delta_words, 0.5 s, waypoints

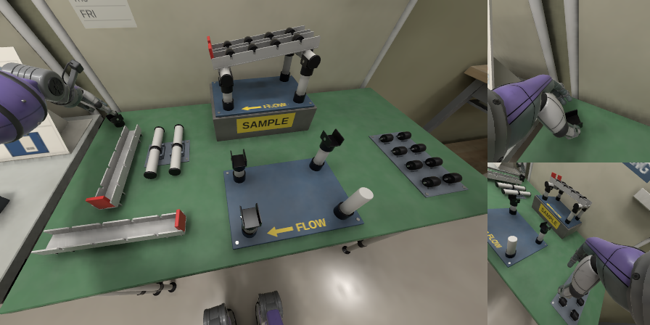R 450 181 174, 0 100 0, -48 0 88, 28, tips 15 17 124, 15 76 126, 6 43 74, -10 40 66. L -493 345 510, 27 88 38, 82 0 -57, 55, tips 15 -12 124, 24 -82 125, 6 -82 125, -10 -40 66. Base. Head -11 52. Camera 1278, 0 79 61, 100 0 0

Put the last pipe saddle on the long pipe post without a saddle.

R right 0 close 1t500501500i500500500m500500500r500500500 L right 1 down 24 tipaway 0 close 12t500494500i500506500m500506500r500500500 E500500
